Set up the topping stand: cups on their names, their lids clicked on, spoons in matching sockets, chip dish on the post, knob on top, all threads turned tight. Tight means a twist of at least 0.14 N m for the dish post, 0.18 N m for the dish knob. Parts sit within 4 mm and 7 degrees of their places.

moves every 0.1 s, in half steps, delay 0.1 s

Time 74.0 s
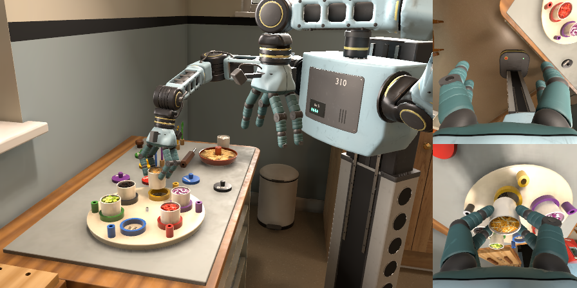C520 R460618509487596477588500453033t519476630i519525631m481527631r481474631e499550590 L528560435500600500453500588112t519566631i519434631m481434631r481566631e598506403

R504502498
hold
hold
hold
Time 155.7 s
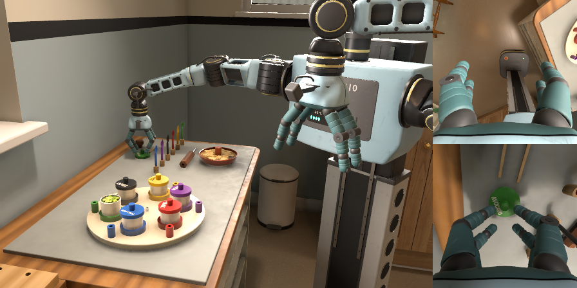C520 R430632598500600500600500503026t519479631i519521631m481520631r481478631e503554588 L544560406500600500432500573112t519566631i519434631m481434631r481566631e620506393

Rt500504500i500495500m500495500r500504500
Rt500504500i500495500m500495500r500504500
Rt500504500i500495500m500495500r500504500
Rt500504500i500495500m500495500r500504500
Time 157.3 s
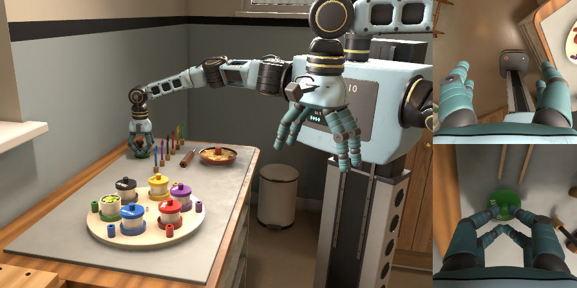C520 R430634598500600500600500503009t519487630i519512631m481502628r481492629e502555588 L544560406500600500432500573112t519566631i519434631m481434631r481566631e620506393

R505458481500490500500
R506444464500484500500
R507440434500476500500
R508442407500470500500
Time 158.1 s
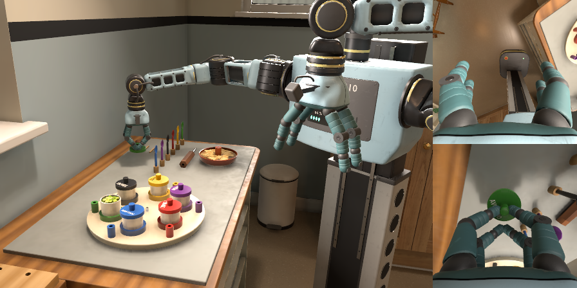C520 R431620576500600500596500527009t519487630i519512631m481502628r481492629e506554590 L544560406500600500432500573112t519566631i519434631m481434631r481566631e620506393

R512472358500462498500
R512474358498462498500
R511474356498462498500
R511474356498460500500
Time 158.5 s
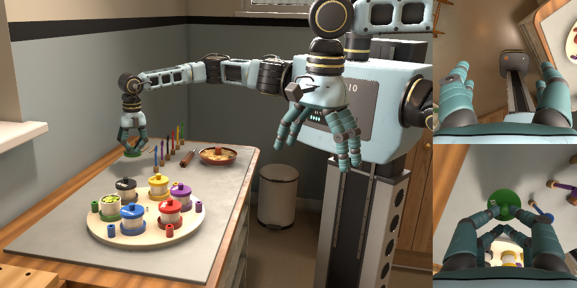C520 R433616553500600500588500547009t519487630i519512631m481502628r481492629e502553587 L544560406500600500432500573112t519566631i519434631m481434631r481566631e620506393

R514474358500460500500
R514474358500462500500
R512472358498462500500
R512474358498462500500
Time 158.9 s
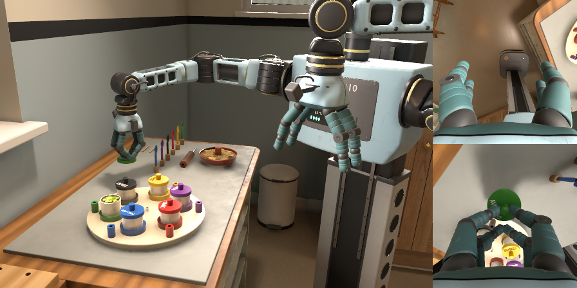C520 R434612530500600501576500566009t519487630i519512631m481502628r481492629e494551580 L544560406500600500432500573112t519566631i519434631m481434631r481566631e620506393

R512472358498462500500
R514474358498462500500e446480412
R514474359500462500500e449474403
R512478360500462500500
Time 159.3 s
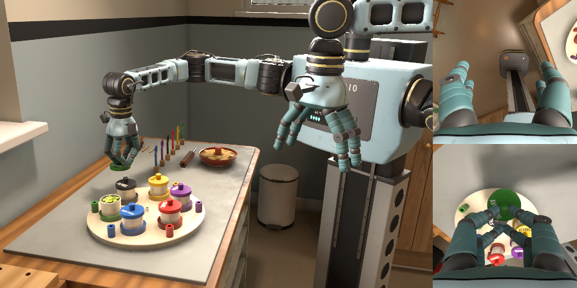C520 R436608506500600500560500580009t519487630i519512631m481502628r481492629e484548568 L544560406500600500432500573112t519566631i519434631m481434631r481566631e620505393

R513486364500462500500
R512500370498464500500
R510520393498468500500
R508538419498474500500
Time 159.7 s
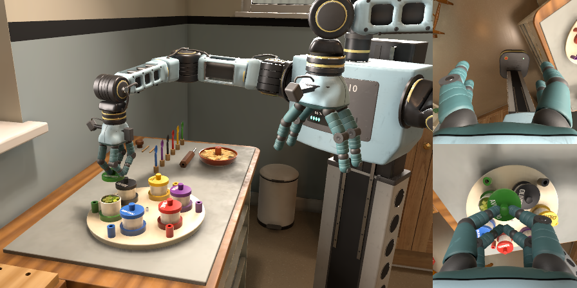C520 R437606484500600501541499591009t519487630i519512631m481502628r481492629e477545551 L544560406500600500432500573112t519566631i519434631m481434631r481566631e620506393

R506542452498482500500
R504538477498488500500
R503526491
R502514500
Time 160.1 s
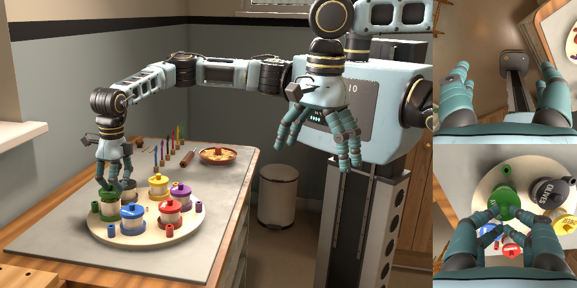C520 R438613476501600500532499595009t519487630i519512631m481502628r481492629e475547542 L544560406500600500432500573112t519566631i519434631m481434631r481566631e620506393

hold
hold
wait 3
R502502502
R503506504
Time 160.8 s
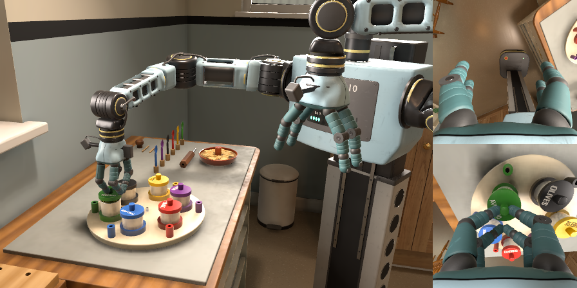C520 R437614476500600500531500595009t519487630i519512631m481502628r481492629e475547542 L545560406500600500432500573112t519566631i519434631m481434631r481566631e620506393

R503512504
R503516504
R502518502
R502518500
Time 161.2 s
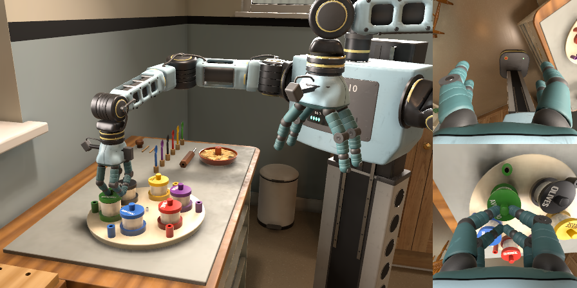C520 R438616476501600500531500595009t519487630i519512631m481502628r481492629e475548542 L545560406500600500432500573112t519566631i519434631m481434631r481566631e620506393

R502512500
hold
hold
hold
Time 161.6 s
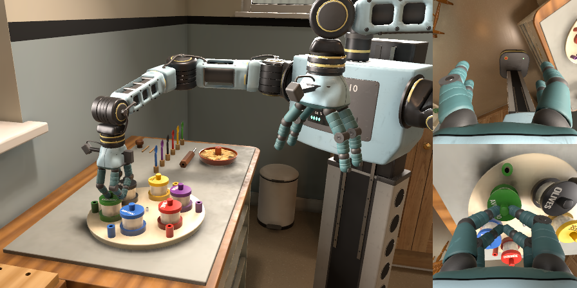C520 R438618476500600500531500595009t519487630i519512631m481502628r481492629e475549542 L545560406500600500432500573112t519566631i519434631m481434631r481566631e620506393

R502512502
R502518502
R502524502
R502528502
R502528502
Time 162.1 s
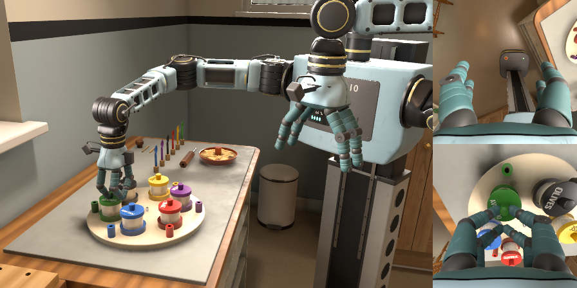C520 R438618476499600500531500595009t519487630i519512631m481502628r481492629e475549541 L545560406500600500432500573112t519566631i519434631m481434631r481566631e620506393

R502530502
R500528502
R500526502
R500518502
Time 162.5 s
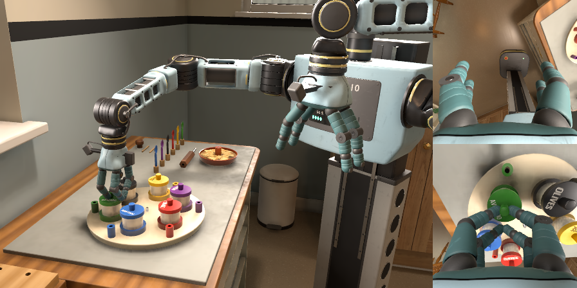C520 R438619476498600500531501595008t519487630i519512630m481502628r481492629e475549541 L545560406500600500432500573112t519566631i519434631m481434631r481566631e620506393

R500510502
R500504502
R502500502
R502498502
hold
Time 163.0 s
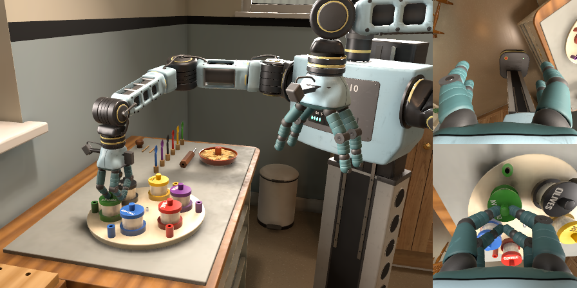C520 R437618476499600500531500595009t519488630i519512630m481502628r481492629e475549541 L545561406500600500432500573112t519566631i519434631m481434631r481566631e620506393

hold
hold
R502502502500498500500t500510496i500483493m500488493r500513493
Rt500501500i500501500m500501500r500501500
Rt500498500i500502500m500502500r500498500
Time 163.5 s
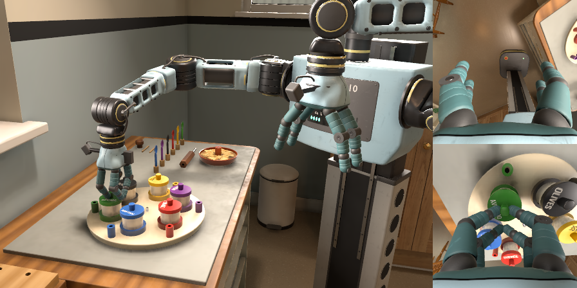C520 R437618476500600500531500595009t519487630i519512630m481502628r481492629e475549541 L545560406500600500432500573112t519566631i519434631m481434631r481566631e620506393

Rt500496500i500504500m500504500r500496500
Rt500489500i500509500m500515501r500488500
R502498502t500487501i500511500m500517502r500488501
R504486501t500493501i500513501m500515502r500489502
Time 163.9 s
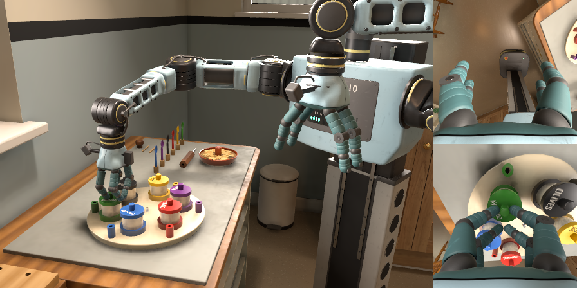C520 R437619476500600500530500595017t519482630i519516630m481508629r481488629e475549542 L545560406500600500432500573112t519566631i519434631m481434631r481566631e620506393

R504472501i500511500m500509501
R502454500i500503500
R502444500t500501500i500498500m500503500r500498500
R502444500
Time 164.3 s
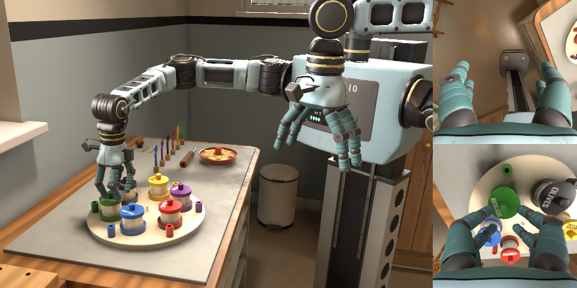C520 R438615476500600500530500595037t519475631i519528631m481522631r481477631e475548542 L544560406500600500432500573112t519566631i519434631m481434631r481566631e620506393

R502456502
R502472502
hold
hold
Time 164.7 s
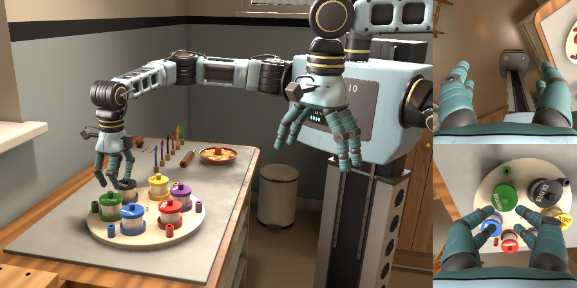C520 R437608476500600500530500595033t519476631i519525631m481524631r481476631e476546543 L545560406500600500432500573112t519566631i519434631m481434631r481566631e620506393

hold
hold
R503488504500502500500t500503499i500495499m500495499r500505499
R504478511500508500500t500514496i500480493m500480493r500521493
R506472533500520500500t500506499i500491498m500491498r500509498
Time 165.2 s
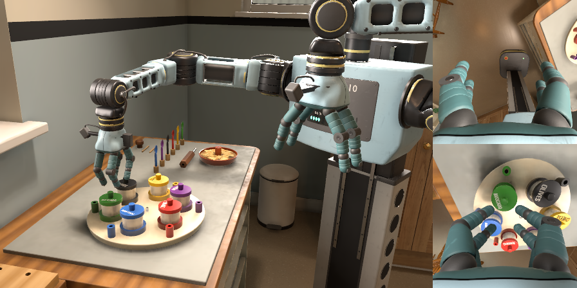C520 R437607476500600500530500595032t519476631i519524631m481523631r481477631e476545543 L544560406500600500432500573112t519566631i519434631m481434631r481566631e620506393

R510474559500532500500t500516495i500477491m500477491r500523491
R514480581500542500500t500494502i500509503m500510503r500490503
R515488595500546500500i500511504m500511504
R515494599500550500500
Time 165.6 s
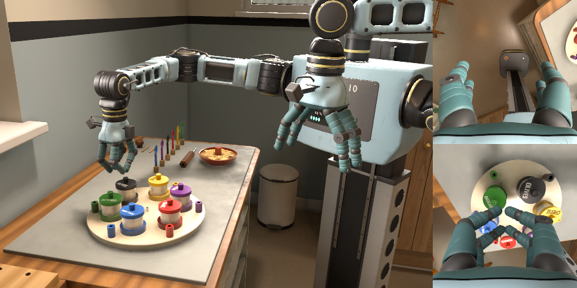C520 R438603484500600500544500590002t519489628i519506626m481507626r481493626e477545551 L545560406500600500432500573112t519566631i519434631m481434631r481566631e620506393

R516498601500550500500
R516500601502552498500
R516502603502552498500
R518502602502552498500
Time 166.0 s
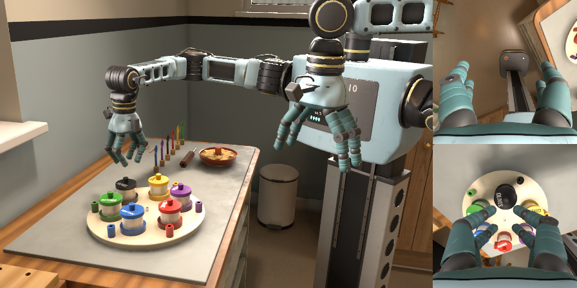C520 R440602500500600499568501574026t519479631i519521631m481521631r481479631e483547565 L544560406500600500432500573112t519566631i519434631m481434631r481566631e620506393

R518502602502550500500
R518500600500550500500
R516500601500550500500
R516500601500550500500
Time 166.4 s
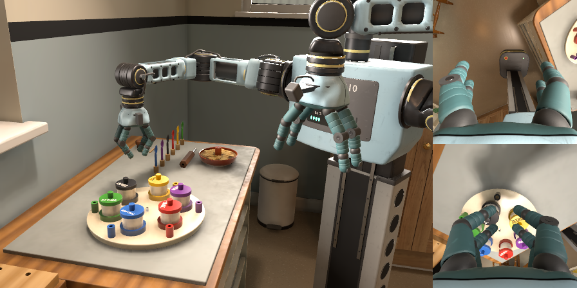C520 R443603517500600500586500551027t519479631i519522631m481521631r481479631e491549577 L544560406500600500432500573112t519566631i519434631m481434631r481566631e620506393

R516502601502550500500e558522551
R518502600502552500500e557526545
R518502600502552500500
R518504600502550498500
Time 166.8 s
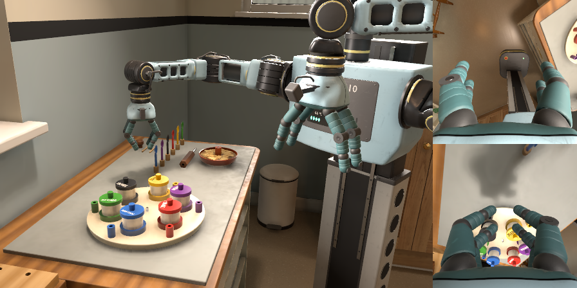C520 R445603534499600499597501525027t519479631i519522631m481521631r481479631e501553587 L544560406500600500432500573112t519566631i519434631m481434631r481566631e620506393

R517506598500550500500
R515510595500548500500
R515514587502544500500
R512518567502534500500
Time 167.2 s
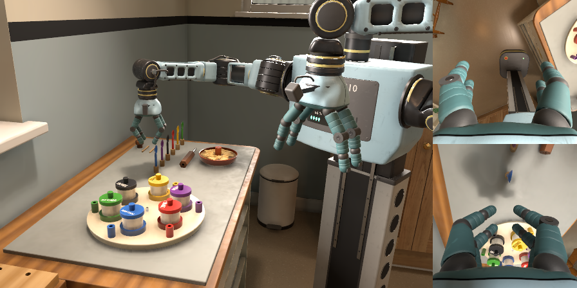C520 R447604550500600499600500496027t519479631i519522631m481521631r481479631e511556593 L544560406500600500432500573112t519566631i519434631m481434631r481566631e620506393

R508520543502524500500
R506516521
R503510508
hold
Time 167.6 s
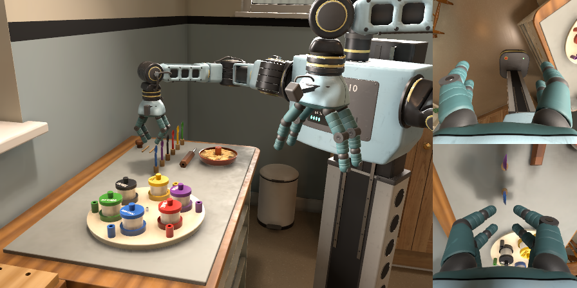C520 R448607559500600500598500480027t519479631i519522631m481521631r481479631e516557595 L544560406500600500432500573112t519566631i519434631m481434631r481566631e620506393

hold
hold
R504512501t500504500i500495500m500495500r500504500e502510500
R503524504
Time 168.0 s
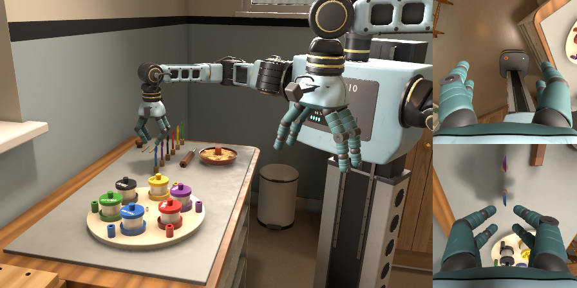C520 R448608559500600500598500480027t519479631i519521631m481521631r481479631e516557595 L544560406500600500432500573112t519566631i519434631m481434631r481566631e620506393

R503540504i500495500m500495500
R502546502t500504500i500495500m500495500r500504500
R502542502t500504500i500495500m500495500r500504500
R504532499i500495500m500495500r500504500
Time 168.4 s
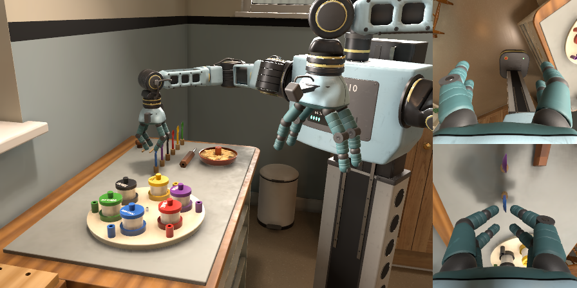C520 R448615559500600500598500480016t519484631i519516631m481515631r481483631e516558595 L544560406500600500432500573112t519566631i519434631m481434631r481566631e620506393

Rt500504500i500495500m500495500r500504500
Rt500504500i500495500m500495500r500504500
Ri500495500m500495500r500504500
Rt500504500i500495500m500495500r500504500
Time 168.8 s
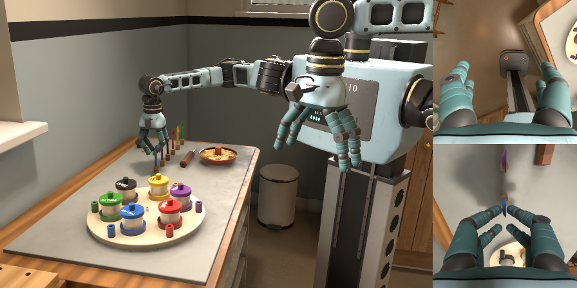C520 R449618559500600500598500480006t519488631i519510631m481510631r481488631e516558595 L544560406500600500432500573112t519566631i519434631m481434631r481566631e620506393

Rt500504500i500495500m500495500r500504500
Rt500499501i500499500r500504501
Rt500498500i500500499r500504500
Rt500504498i500493497m500495497r500504498
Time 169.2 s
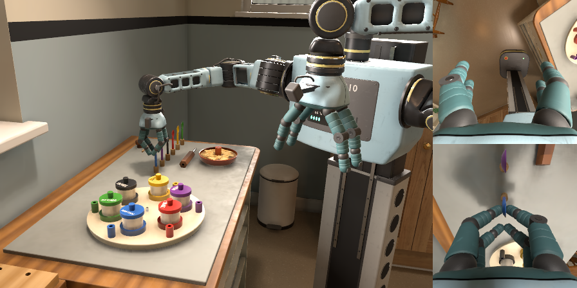C520 R449618559500600500598500480003t519489632i519508632m481506632r481491631e516558595 L545560406500600500432500573112t519566631i519434631m481434631r481566631e620506393

Rt500510496i500486494m500488494r500511494
Rt500514494i500480490m500481489r500517490
R502492502i500480489
R502482502
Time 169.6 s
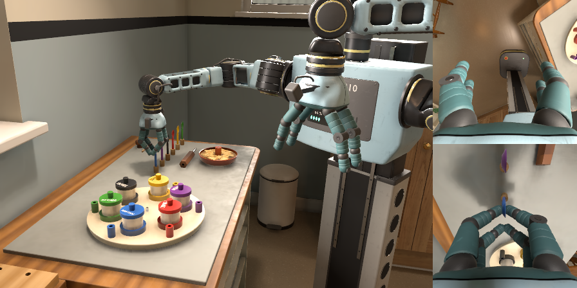C520 R449618559500600500598500480000t519491631i519507631m481504631r481493630e516558595 L544560406500600500432500573112t519566631i519434631m481434631r481566631e620506393

R502464500
R502442500
R501428484e487500494
R498422456
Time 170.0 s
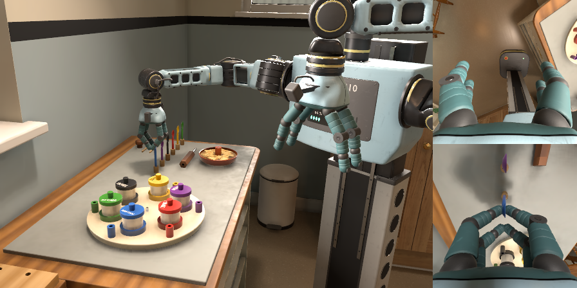C520 R448612559500600500598500480000t519491631i519506631m481504630r481493630e516557595 L544560406500600500432500573112t519566631i519434631m481434631r481566631e620506393

R496430421
R493444392
R490458374
R490470364
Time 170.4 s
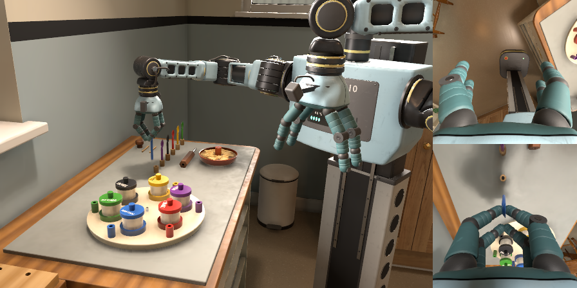C520 R447601547500600500598500480000t519491631i519506631m481504630r481493630e510556592 L544560406500600500432500573112t519566631i519434631m481434631r481566631e620506393

R490476360
R492478359
R492478359
R492480359
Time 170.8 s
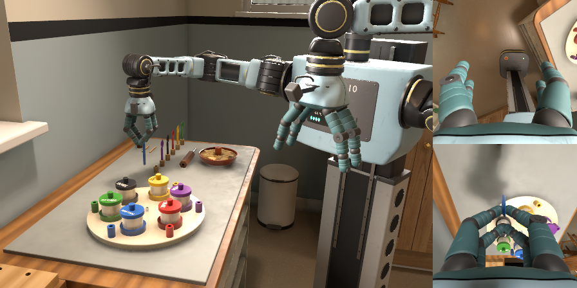C520 R445597524500600501598500480000t519491631i519506631m481504630r481493630e496551583 L544560406500600500432500573112t519566631i519434631m481434631r481566631e620506393

R492480359e433464406
R491480357
R490478360
R492478359
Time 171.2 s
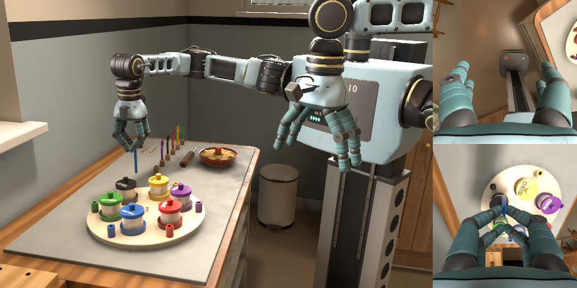C520 R443594501501600501598500480000t519491631i519506631m481504630r481493630e484546568 L544560406500600500432500573112t519566631i519434631m481434631r481566631e620506393

R492480359
R492480359
R490482360
R489486358
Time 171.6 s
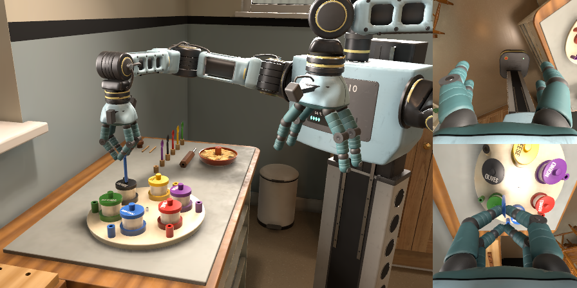C520 R441591478501600501598499480000t519491631i519506631m481504630r481493630e477541548 L544560406500600500432500573112t519566631i519434631m481434631r481566631e620506393

R490502364
R492524373
R494546397
R495562428
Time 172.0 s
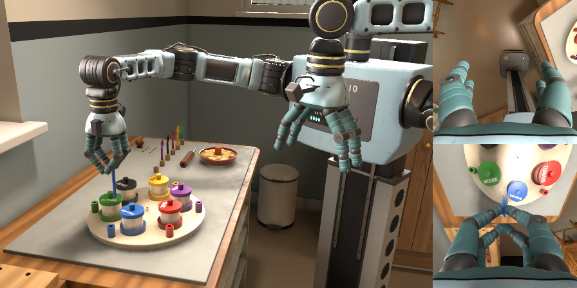C520 R439592456501600501598499480000t519491631i519506631m481504630r481493630e476540525 L545560406500600500432500573112t519566631i519434631m481434631r481566631e620506393

R497564458
R499554482
R499538496
R500522500
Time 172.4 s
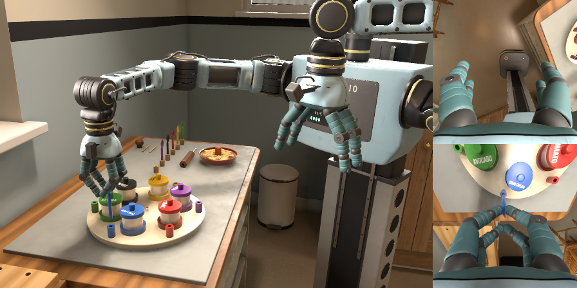C520 R439602448501600501598500480000t519491631i519506631m481504630r481493630e477544515 L545560406500600500432500573112t519566631i519434631m481434631r481566631e620506393

R500510502
hold
hold
hold
hold
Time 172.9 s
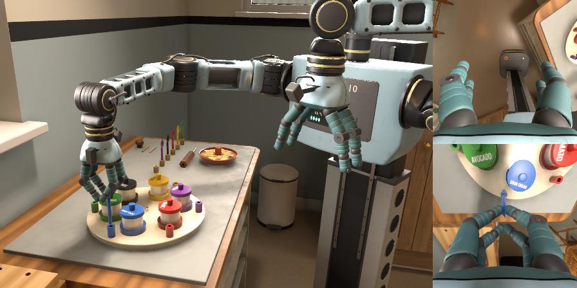C520 R439604448500600500598500480000t519491631i519506631m481504630r481493630e477545515 L545560406500600500432500573112t519566631i519434631m481434631r481566631e620506393

hold
hold
hold
R503500504
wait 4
R504502501
R505504503
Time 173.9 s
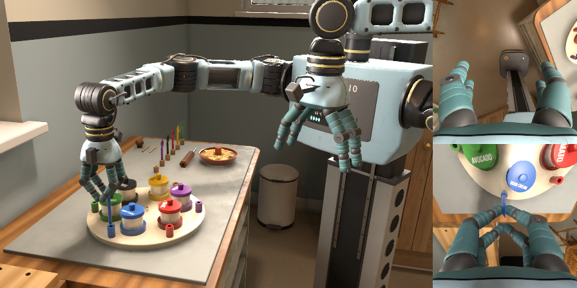C520 R439604449500600500598500480000t519491631i519506631m481504630r481493630e477545515 L545560406500600500432500573112t519566631i519434631m481434631r481566631e620506393

R505510503
R505512503
R504514501
R504514501
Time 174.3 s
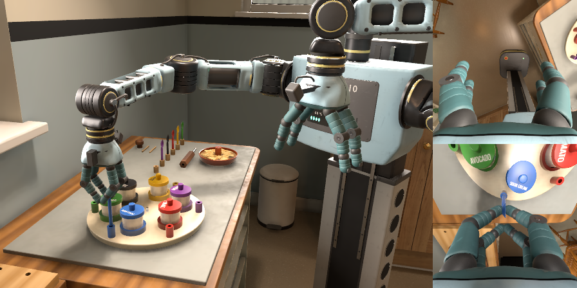C520 R439606449500600500598500480000t519491631i519506631m481504630r481493630e477546516 L545560406500600500432500573112t519566631i519434631m481434631r481566631e620506393

hold
hold
hold
hold
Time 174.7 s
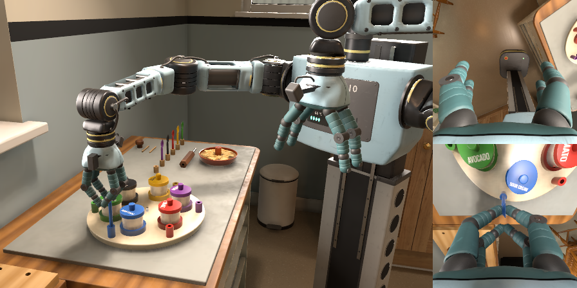C520 R439608449500600500598500480000t519491631i519506631m481504630r481493630e477547516 L545560406500600500432500573112t519566631i519434631m481434631r481566631e620506393

R502512502
R502524502
R502530502
R502528502
